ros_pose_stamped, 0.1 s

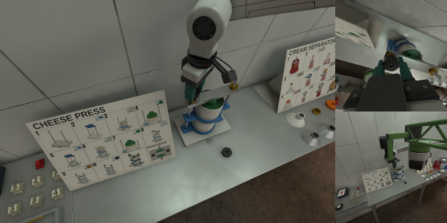R 788 -29 281, 1 -1 -100, 51 -86 1, 41. Base. Camera 508 169 668, 52 -20 -83, -36 -93 0
pose: {position: {x: 0.7882, y: -0.0292, z: 0.2813}, orientation: {x: 0.965, y: 0.262, z: 0.003, w: 0.003}}
gripper: {position: 0.0409}
base: {forward: 0.0000, left: 0.0000, turn_left: 0.000}

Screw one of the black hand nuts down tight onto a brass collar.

pose: {position: {x: 0.7884, y: -0.0293, z: 0.2768}, orientation: {x: 0.965, y: 0.263, z: 0.003, w: 0.004}}
gripper: {position: 0.0311}
base: {forward: 0.0000, left: -0.0001, turn_left: 0.000}
